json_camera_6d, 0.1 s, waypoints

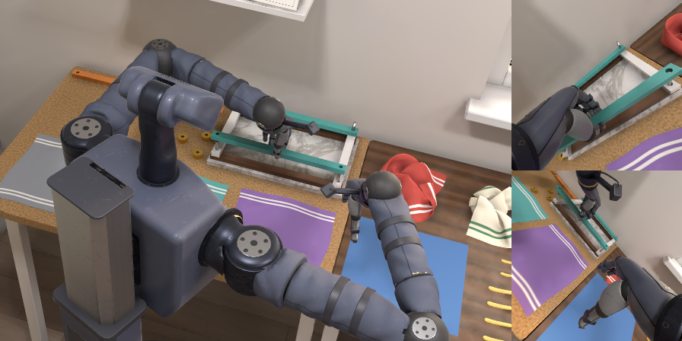R 212 104 1679, -8 72 69, -4 -69 72, 96, tips 15 -12 123, 21 106 124, 4 106 125, -13 107 122, -28 104 102. L 60 -52 1903, -8 72 69, -30 64 -71, 16, tips 15 -31 124, 21 -63 125, 4 -63 125, -12 -62 121, -28 -60 109. Base. Camera 2144, 8 -72 -69
{"right": {"position": [0.212, 0.104, 1.679], "rotation": [-0.996, -0.029, -0.086, -0.042, -0.691, 0.722], "gripper": 0.096, "thumb": [0.015, -0.012, 0.123], "index": [0.021, 0.106, 0.124], "middle": [0.004, 0.106, 0.125], "ring": [-0.013, 0.107, 0.122], "little": [-0.028, 0.104, 0.102]}, "left": {"position": [0.060, -0.052, 1.903], "rotation": [0.949, 0.268, -0.167, -0.305, 0.640, -0.706], "gripper": 0.016, "thumb": [0.015, -0.031, 0.124], "index": [0.021, -0.063, 0.125], "middle": [0.004, -0.063, 0.125], "ring": [-0.012, -0.062, 0.121], "little": [-0.028, -0.060, 0.109]}, "base": [0.000, 0.000, 0.000]}

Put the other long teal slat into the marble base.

{"right": {"position": [0.212, 0.105, 1.678], "rotation": [-0.997, -0.038, -0.072, -0.026, -0.689, 0.724], "gripper": 0.096, "thumb": [0.015, -0.012, 0.123], "index": [0.021, 0.106, 0.124], "middle": [0.004, 0.106, 0.125], "ring": [-0.013, 0.107, 0.122], "little": [-0.028, 0.104, 0.102]}, "left": {"position": [0.060, -0.049, 1.905], "rotation": [0.946, 0.274, -0.175, -0.315, 0.637, -0.703], "gripper": 0.002, "thumb": [0.015, -0.059, 0.113], "index": [0.020, -0.046, 0.119], "middle": [0.004, -0.056, 0.122], "ring": [-0.012, -0.057, 0.120], "little": [-0.028, -0.061, 0.109]}, "base": [0.001, 0.000, 0.000]}
